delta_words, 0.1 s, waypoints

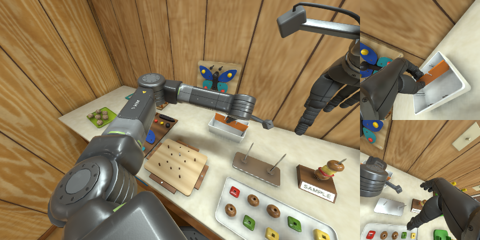R 271 185 207, 0 100 0, 73 0 68, 96, tips 15 -12 123, 21 106 124, 4 106 125, -13 107 122, -28 104 102. L 213 401 442, -17 94 29, -56 15 -81, 0, tips 15 -41 124, 23 -54 126, 7 -55 125, -10 -42 56, -22 -42 51. Base. Head 47 38. Camera 477, -4 66 75, 100 7 0

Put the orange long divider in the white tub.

R right 0 tipaway 0 L left 3 down 11 away 2 tipaway 2 tipleft 3t502484494i498508497m499506497r500500501l501500500 B500500500 E499500
